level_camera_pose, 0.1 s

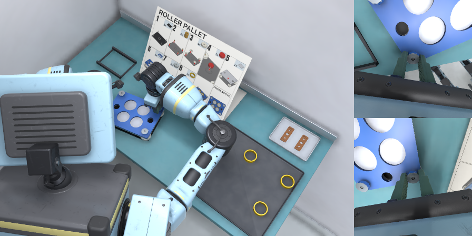R -94 1182 725, -1 100 0, 41 0 91, 24. L -290 1180 691, 1 100 0, 41 0 -91, 24. Base. Camera 1231, -2 87 50, 100 2 0
R476796431499600500541500591024 L427795423501600500541500409024 B500500500

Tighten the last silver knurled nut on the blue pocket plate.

R477796431500600500579501561000 L428795423500600501494501400000
